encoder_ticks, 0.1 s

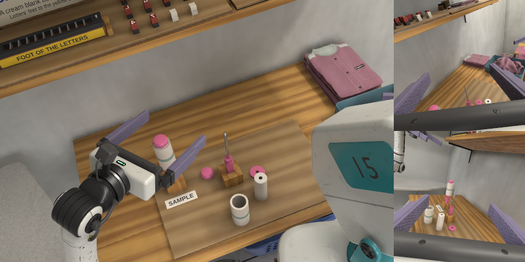R joints 27 47 3 120 120 -67 142, 414 -131 329, 22 97 -7, 97 -21 8, 128. L joints 18 76 63 120 -65 92 9, 325 348 478, 82 -49 -29, -53 -85 -4, 128. Torso joints 311. Camera -182 209 1095, 62 11 -77, 0 -99 -14
2355,2578,2086,3411,3412,1290,3659,128,2248,2914,2762,3412,1312,3093,2146,128,311

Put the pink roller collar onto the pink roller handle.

2356,2572,2038,3428,3364,1315,3666,88,2248,2914,2762,3412,1312,3094,2146,128,311
